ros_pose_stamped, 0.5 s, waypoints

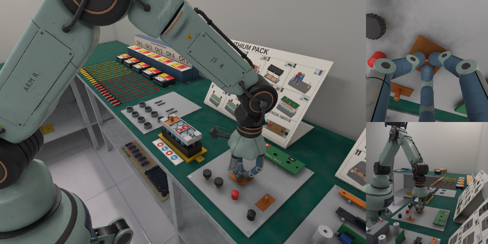R 439 -258 23, 0 0 -100, 100 -8 0, 6, tips 0 -11 147, 9 6 147, -9 5 146. Base. Camera 73 -491 490, 48 67 -57, 79 -62 -5
pose: {position: {x: 0.4389, y: -0.2583, z: 0.0231}, orientation: {x: -0.735, y: -0.678, z: -0.001, w: 0.002}}
gripper: {position: 0.0057}
thumb: {thumb_x: 0.0000, thumb_y: -0.0113, thumb_z: 0.1467}
index: {index_x: 0.0091, index_y: 0.0058, index_z: 0.1466}
middle: {middle_x: -0.0090, middle_y: 0.0054, middle_z: 0.1464}
base: {forward: 0.0000, left: 0.0000, turn_left: 0.000}

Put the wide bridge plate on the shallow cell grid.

pose: {position: {x: 0.4348, y: -0.2334, z: 0.1147}, orientation: {x: -0.730, y: -0.684, z: -0.001, w: 0.001}}
gripper: {position: 0.0000}
thumb: {thumb_x: 0.0000, thumb_y: -0.0054, thumb_z: 0.1443}
index: {index_x: 0.0020, index_y: 0.0012, index_z: 0.1432}
middle: {middle_x: -0.0022, middle_y: 0.0012, middle_z: 0.1425}
